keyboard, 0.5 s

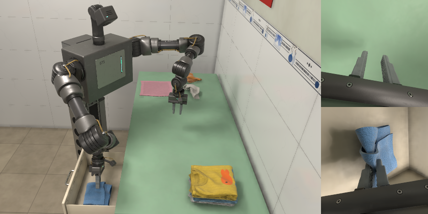R -297 1151 1037, 0 91 -41, -1 -41 -91, 9. L 131 927 1434, 0 100 0, -98 0 18, 30. Base. Camera 1838, 2 53 85, 100 -3 0

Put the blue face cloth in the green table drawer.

R> f18 w10 i4 x4
